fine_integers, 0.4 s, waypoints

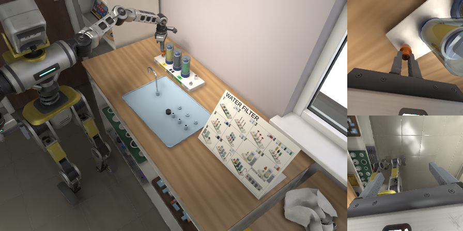R 288 -283 298, 0 0 -100, 0 -100 0, 110. L 51 774 94, 0 0 -100, 51 -86 0, 15. Base. Camera 1129 -305 1111, -45 50 -74, 74 67 0
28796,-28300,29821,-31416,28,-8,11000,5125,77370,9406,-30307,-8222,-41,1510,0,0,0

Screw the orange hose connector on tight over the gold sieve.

28782,-28323,29821,-31414,29,-10,11000,5121,77358,7889,-30272,-8347,-39,743,2,-2,-2
